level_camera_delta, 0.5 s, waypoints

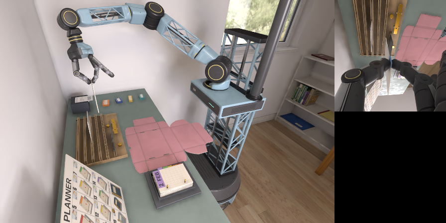R -375 381 855, 25 94 -21, 88 -13 45, 0, tips 0 -12 176, 30 109 170, 0 9 178, -30 104 173. Base. Camera 717, 2 55 84, 100 -3 0

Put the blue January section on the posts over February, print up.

R584504408478493486501t500503499i500507494m500496498r500512491
